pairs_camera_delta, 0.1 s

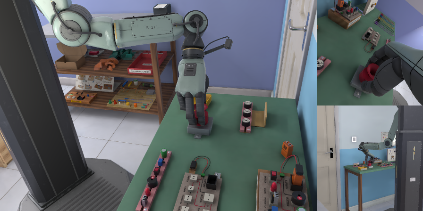R 123 27 829, 18 84 51, -32 54 -78, 36, tips 20 27 148, 30 82 150, 7 83 150, -14 51 68. Base. Camera 529, -10 -84 -53

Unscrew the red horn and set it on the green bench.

position x=+0 y=+0 z=+0 rotation rx=-1.8 ry=-15.5 rz=-9.9 grip=-15 thumb thumb_x=+3 thumb_y=+40 thumb_z=-14 index index_x=-2 index_y=-21 index_z=-6 middle middle_x=+0 middle_y=-20 middle_z=-7 ring ring_x=+0 ring_y=+0 ring_z=-1 | base forward=+0 left=+0 turn_left=+0.0
